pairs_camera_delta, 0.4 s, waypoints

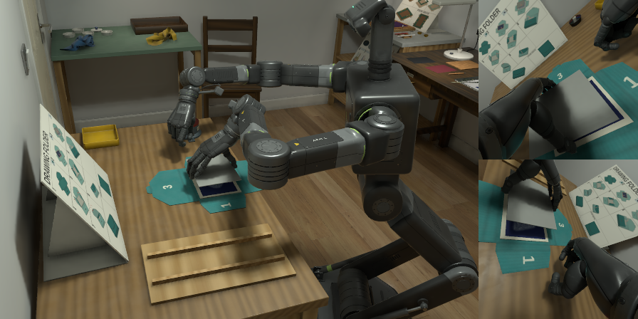R -177 -53 1563, -2 87 49, -30 47 -83, 17, tips 17 24 106, 17 69 108, 6 44 74, -10 40 66, -22 39 60. L -82 32 1412, -4 86 51, 95 -12 28, 96, tips 15 24 116, 21 -116 119, 4 -115 121, -13 -115 117, -27 -104 102. Base. Camera 783, 2 -87 -50

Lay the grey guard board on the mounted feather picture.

R: position x=+0 y=+0 z=+1 grip=+1 thumb thumb_x=+0 thumb_y=+0 thumb_z=+0 index index_x=+0 index_y=+0 index_z=+0 middle middle_x=+0 middle_y=+0 middle_z=+0 ring ring_x=+0 ring_y=+0 ring_z=+0 little little_x=+0 little_y=+0 little_z=+0 | L: position x=+4 y=+0 z=+26 rotation rx=+0.1 ry=+0.1 rz=+0.0 thumb thumb_x=-2 thumb_y=-2 thumb_z=+1 index index_x=+0 index_y=+4 index_z=+2 middle middle_x=+0 middle_y=+2 middle_z=+1 ring ring_x=+0 ring_y=+1 ring_z=+0 little little_x=-1 little_y=-2 little_z=-2 | base forward=+0 left=+0 turn_left=+0.0
